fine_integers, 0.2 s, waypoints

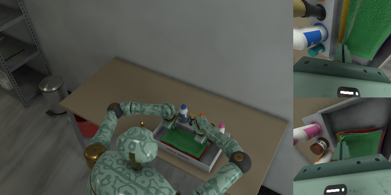R 607 -81 84, 32 1 -95, -95 -2 -32, 4. L 602 119 82, 31 2 -95, -95 -1 -31, 4. Base. Camera -305 -471 1379, 55 47 -70, 59 -81 -8
60684,-8123,8358,-20682,20202,-3243,401,60163,11904,8157,-20521,20333,-3144,423,0,0,0

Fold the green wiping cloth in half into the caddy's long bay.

61822,-8132,7075,-20537,20057,-3491,0,61306,11894,6876,-20396,20212,-3336,0,-9,-26,0
